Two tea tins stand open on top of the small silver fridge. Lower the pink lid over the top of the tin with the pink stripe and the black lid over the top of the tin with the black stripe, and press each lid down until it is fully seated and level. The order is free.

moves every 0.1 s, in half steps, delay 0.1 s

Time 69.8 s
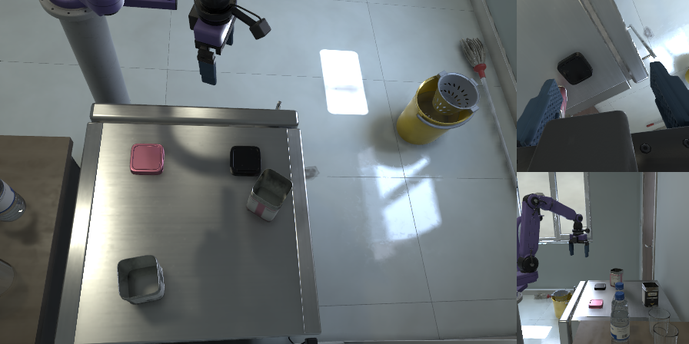C565 R501658383507600504527495596094e447580421

hold
R496504498498496501500
R491510496498490504500
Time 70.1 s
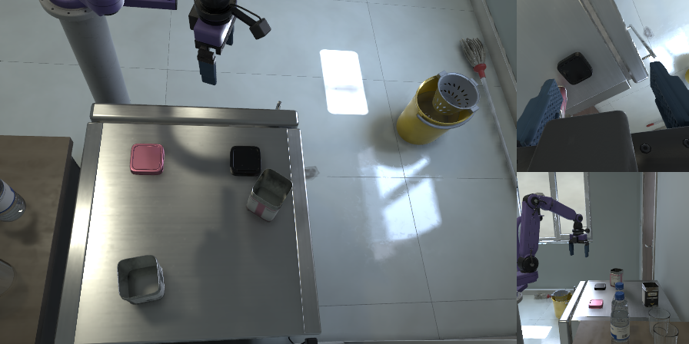C565 R501658383507600503527495596094e447580421

R483518494495482507500
R476526491492476509500
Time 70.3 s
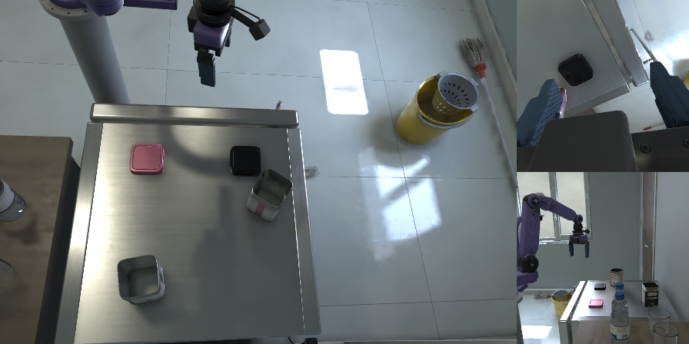C565 R500659382505600502522497597094e447580420

R471530489490470510500
R468532488490468510500
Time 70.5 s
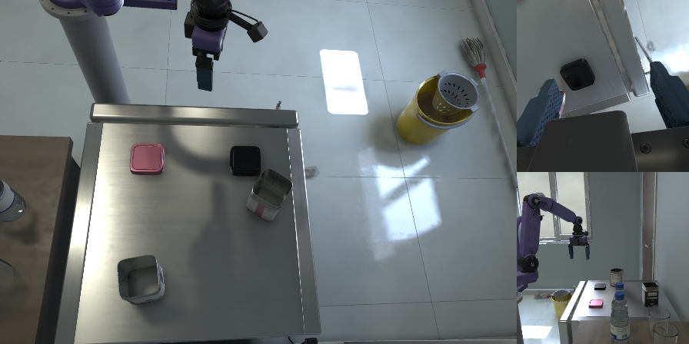C565 R497663381501600499512501599094e447580420

R467534487489466513500
R467534487489466513500
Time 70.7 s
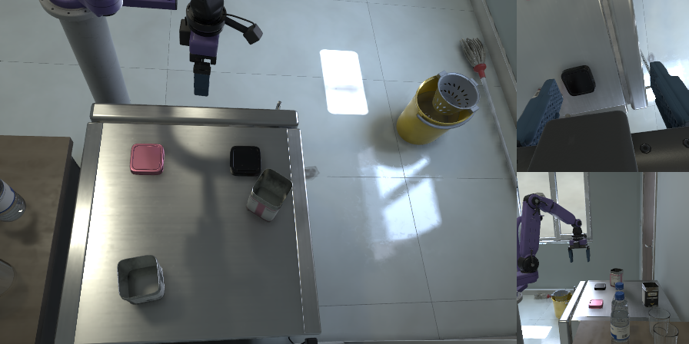C565 R493666380497600495499505600094e447580420

R469534486489466513500
R469532486489466513500
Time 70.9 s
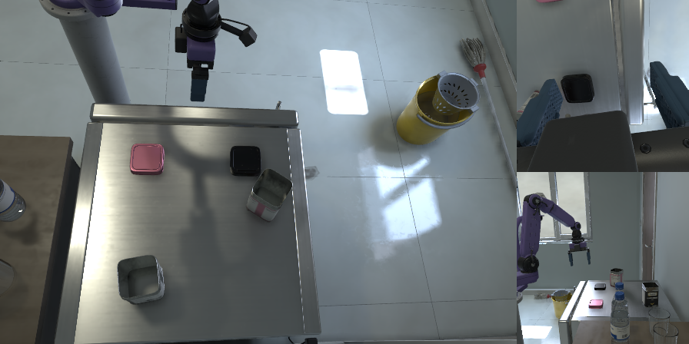C565 R490670378493599490486509599094e447580419

R469532486489466513500
R469532486490466510500
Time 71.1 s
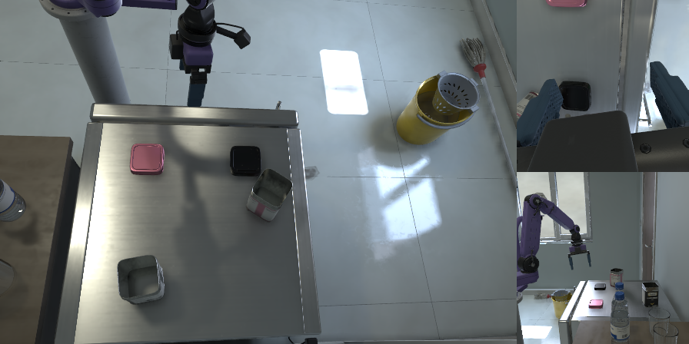C565 R486674376489598485472512595094e447580419

R469534486490466510500
R469534486489466513500
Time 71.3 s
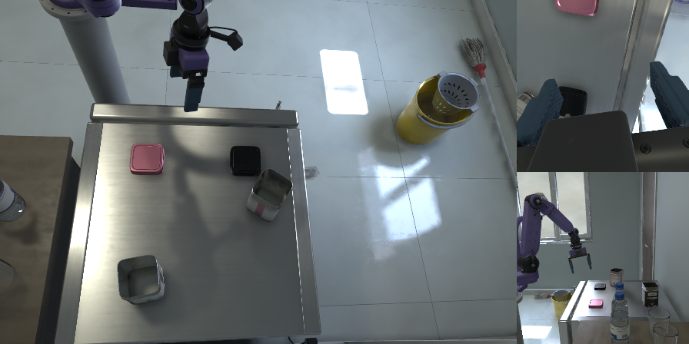C565 R483678375488597479459514590094e447580418

R469532486489466513500
R469532486489468513500
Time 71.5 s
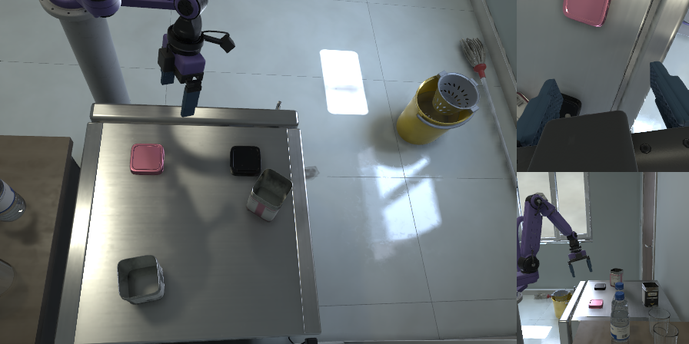C565 R479681373486595474447515583094e448580418

R470532487489468513500
R470532485488466511500
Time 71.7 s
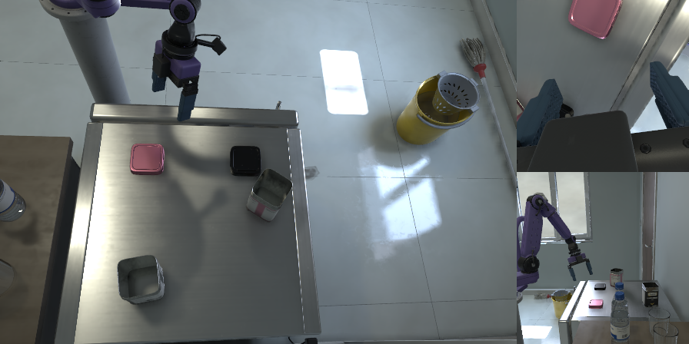C565 R476685372485593468436515575094e449581417

R470532485488466511500
R471532486489466513500
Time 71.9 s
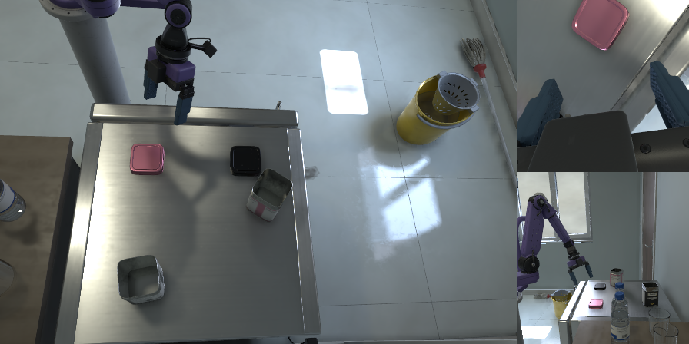C565 R472689370485591462426516565094e450581415

R475528489493472511500
R483520491495478507500
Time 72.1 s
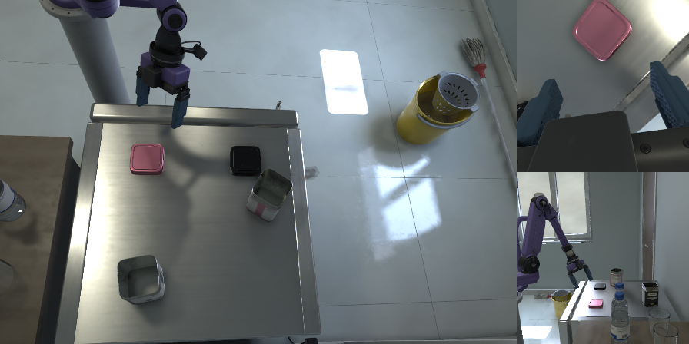C565 R469692369486589457418514555094e451582413

R487514494494482506500e500506479
R487514494494484506500e493508476
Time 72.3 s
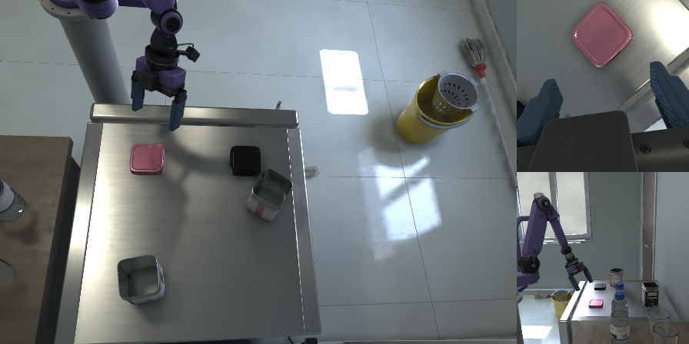C565 R468694368487588454413513548094e452583411

R484516493494484506500e494512473
R481520490493480508500e497516474
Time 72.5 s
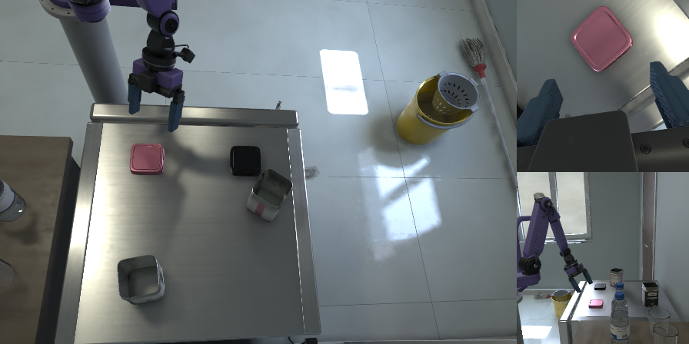C565 R466696367488586451410512543094e452583409

R478524490492474509500e498522476
R481524490492474509500e498522480
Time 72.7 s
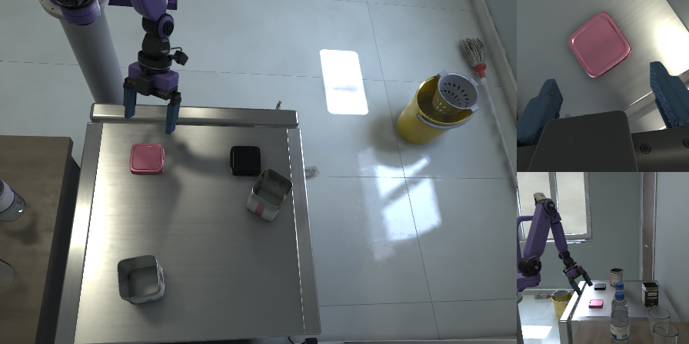C565 R464698366489584447407510535094e451585406

R483520491495478507500e492522486
R486518492495480507500e484522493
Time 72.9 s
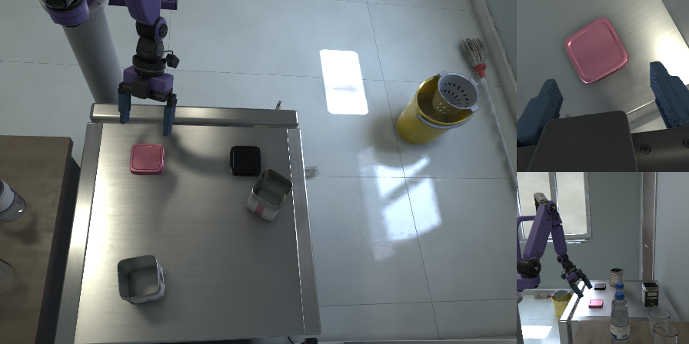C565 R462701365492582444403507525094e451588404

R484520493495480507500e481524495
R482522492493478508500e480528497
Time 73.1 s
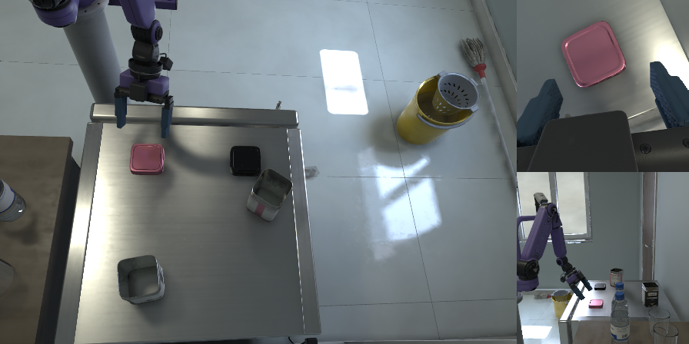C565 R460703364494581442402505518094e450590403

R482522492492476507500e479528500
R485518495494480506500e484522500
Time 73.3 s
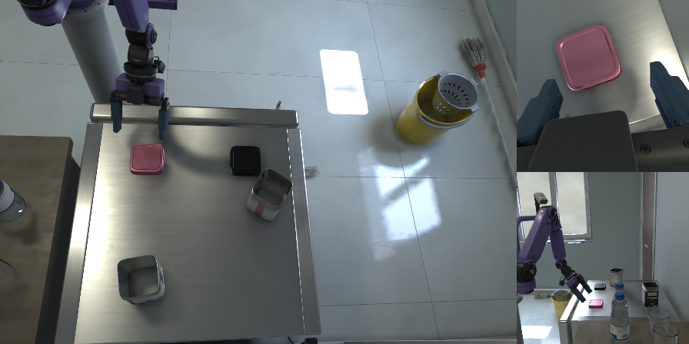C565 R458706363496579439400502509094e448593402

R491512496496488505500e488514500
R496504498499494503500
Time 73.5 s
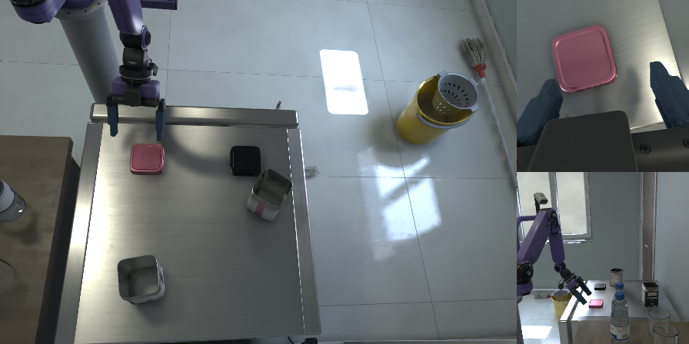C565 R457707362499578437400500502094e446596402

hold
R500500500500500500500
